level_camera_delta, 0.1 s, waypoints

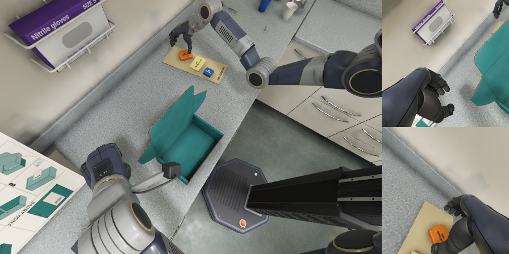R -10 599 684, 0 100 0, -87 0 49, 78, tips 15 0 124, 21 93 126, 4 93 125, -13 94 121, -27 93 108. L -150 441 89, -10 98 14, 58 17 -79, 27, tips 15 -26 124, 21 -68 125, 4 -68 125, -13 -69 122, -27 -71 109. Base. Camera 694, 6 91 40, 100 -6 0

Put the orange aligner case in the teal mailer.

R509500516501534500501t500500500i500500500m500500500r500500500l500502499 L500500500500500500501t500500500i500500500m500501499r500500500l500500500 B500500500
